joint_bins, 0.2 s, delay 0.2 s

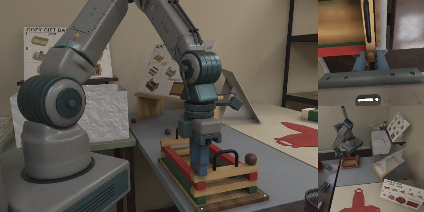R joints 4 36 -73 137 53 44 107, 195 -301 99, -1 0 -100, -69 -73 1, 27. Torso joints 604. Base. Camera -311 -479 350, 86 47 -20, 48 -88 -2

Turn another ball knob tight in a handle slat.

129 126 130 128 126 126 120 97 128 128 128 128
